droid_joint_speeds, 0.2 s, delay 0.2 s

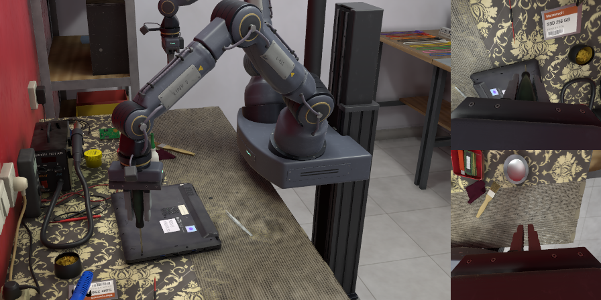R joints 0 3 -23 111 -20 60 -13, 341 -377 233, 0 0 -100, 0 -100 0, 8. L joints 6 42 -24 75 -3 57 53, 530 407 130, 0 0 -100, 96 -27 0, 26. Torso joints 497. Base. Camera 588 1452 747, -22 -89 -41, -97 23 1

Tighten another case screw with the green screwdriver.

[0.00, 0.00, 0.00, 0.00, 0.00, 0.00, 0.00, 0.92, -0.26, 0.11, -0.49, 0.02, 0.44, 0.01, 1.80, 1.00, 0.000, 0.000, 0.000, 0.00]
